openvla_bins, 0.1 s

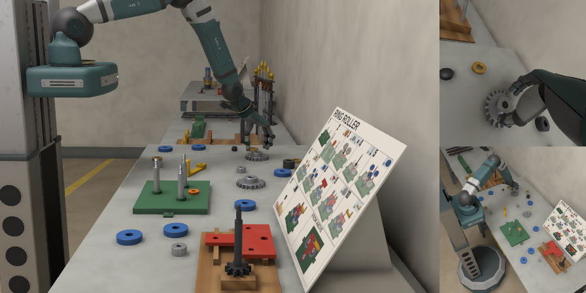R 135 -1 1693, -1 97 23, 90 -9 42, 56, tips 15 11 124, 24 82 126, 6 82 126. Base. Camera 437, 1 -97 -23

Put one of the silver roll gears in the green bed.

128 131 130 128 128 128 150 128 128 128 128 128 128 128 128 128 128 128 128
